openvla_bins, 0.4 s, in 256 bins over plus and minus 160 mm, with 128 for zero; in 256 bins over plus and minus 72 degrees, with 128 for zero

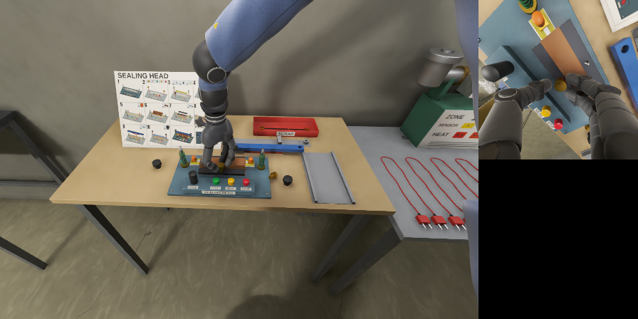R -68 14 723, 0 73 69, 65 -52 55, 24, tips 0 -24 177, 15 23 178, -15 23 179. Base. Head -4 43. Camera 573, 0 -72 -69

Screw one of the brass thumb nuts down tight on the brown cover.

129 128 129 128 93 95 40 128 128 128 128 128 128 128 128 128 128 128 128 128 128
